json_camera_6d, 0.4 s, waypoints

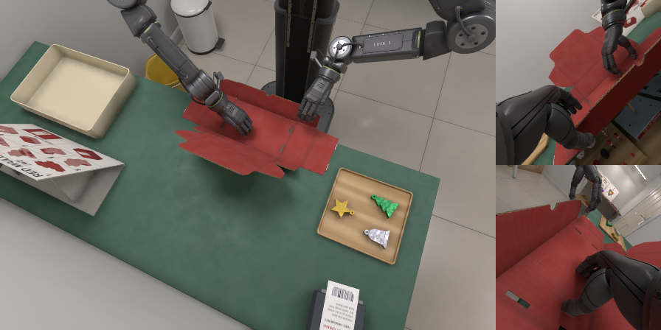R -28 -138 971, 8 35 93, 88 41 -23, 53, tips 13 7 105, 17 72 105, 4 72 105, -10 72 102, -23 74 92. L 184 -169 914, -13 62 78, 57 -59 57, 44, tips 12 -11 104, 18 -68 106, 3 -68 105, -10 -68 102, -23 -70 92. Base. Camera 869, -9 -35 -93
{"right": {"position": [-0.028, -0.138, 0.971], "rotation": [0.461, -0.844, 0.276, 0.884, 0.407, -0.231], "gripper": 0.053, "thumb": [0.013, 0.007, 0.105], "index": [0.017, 0.072, 0.105], "middle": [0.004, 0.072, 0.105], "ring": [-0.010, 0.072, 0.102], "little": [-0.023, 0.074, 0.092]}, "left": {"position": [0.184, -0.169, 0.914], "rotation": [-0.808, -0.521, 0.275, 0.575, -0.591, 0.566], "gripper": 0.044, "thumb": [0.012, -0.011, 0.104], "index": [0.018, -0.068, 0.106], "middle": [0.003, -0.068, 0.105], "ring": [-0.010, -0.068, 0.102], "little": [-0.023, -0.070, 0.092]}, "base": [0.000, 0.000, 0.000]}

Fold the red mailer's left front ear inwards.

{"right": {"position": [-0.029, -0.137, 0.978], "rotation": [0.458, -0.847, 0.270, 0.886, 0.411, -0.214], "gripper": 0.057, "thumb": [0.013, 0.007, 0.104], "index": [0.017, 0.071, 0.105], "middle": [0.004, 0.083, 0.107], "ring": [-0.010, 0.072, 0.102], "little": [-0.023, 0.073, 0.092]}, "left": {"position": [0.189, -0.131, 0.890], "rotation": [-0.818, -0.505, 0.277, 0.565, -0.610, 0.556], "gripper": 0.044, "thumb": [0.012, -0.011, 0.104], "index": [0.018, -0.068, 0.106], "middle": [0.003, -0.068, 0.105], "ring": [-0.010, -0.068, 0.102], "little": [-0.023, -0.069, 0.092]}, "base": [0.000, 0.000, 0.000]}
